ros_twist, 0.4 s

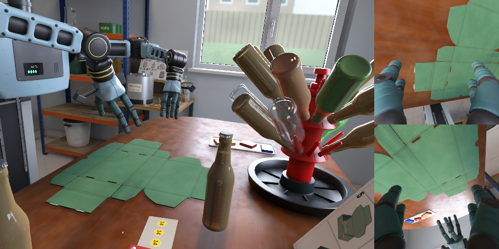R 449 -74 935, 7 43 -90, -89 44 14, 112, tips 19 -66 131, 19 66 131, -19 66 131, -19 -66 131. L 514 200 888, 4 -30 -95, 15 -94 30, 112, tips 19 66 131, 19 -66 131, -19 -66 131, -19 66 131. Base. Camera 811 -697 1136, -23 93 -29, 96 26 7

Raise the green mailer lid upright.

right_twist: {linear: {x: -0.013, y: -0.048, z: -0.055}, angular: {x: 0.17, y: -0.14, z: 0.51}}
right_gripper: {position: 0.112}
right_thumb: {thumb_x: 0.000, thumb_y: 0.000, thumb_z: 0.000}
right_index: {index_x: 0.000, index_y: 0.000, index_z: 0.000}
right_middle: {middle_x: 0.000, middle_y: 0.000, middle_z: 0.000}
right_ring: {ring_x: 0.000, ring_y: 0.000, ring_z: 0.000}
left_twist: {linear: {x: 0.006, y: -0.012, z: -0.005}, angular: {x: 0.00, y: 0.01, z: 0.01}}
left_gripper: {position: 0.112}
left_thumb: {thumb_x: 0.000, thumb_y: 0.000, thumb_z: 0.000}
left_index: {index_x: 0.000, index_y: 0.000, index_z: 0.000}
left_middle: {middle_x: 0.000, middle_y: 0.000, middle_z: 0.000}
left_ring: {ring_x: 0.000, ring_y: 0.000, ring_z: 0.000}
cmd_vel: {linear: {x: 0.000, y: 0.000}, angular: {z: 0.000}}
